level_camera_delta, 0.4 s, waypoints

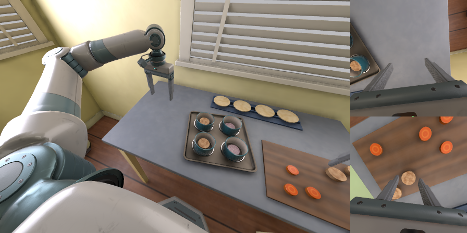R 621 447 142, 0 100 0, -58 0 82, 63. L -72 374 505, 0 100 0, -89 0 45, 103. Base. Camera 502, 0 73 68, 100 0 0

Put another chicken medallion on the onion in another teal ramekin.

R501525500 L500500500500500500500 B500500500
